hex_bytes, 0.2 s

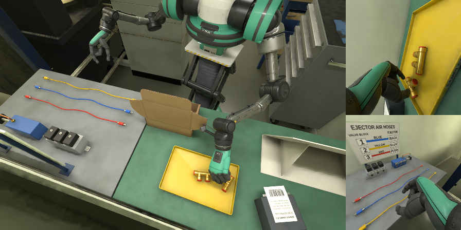R -384 585 733, 16 82 -55, -96 0 -28, 25, tips 15 19 125, 15 74 126, 6 43 74, -10 41 66, -21 39 59. L 179 729 175, 44 83 -34, 62 -1 78, 18, tips 15 -24 124, 15 -70 125, 6 -43 74, -10 -40 66, -22 -39 60. Base. Camera 783, -3 84 55, 100 3 0

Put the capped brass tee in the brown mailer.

800800800800800800BF280080080080080080080080080080080080080080080083C7B5903800800800BB180081A8008007E6800800800800800800800800800800800800800
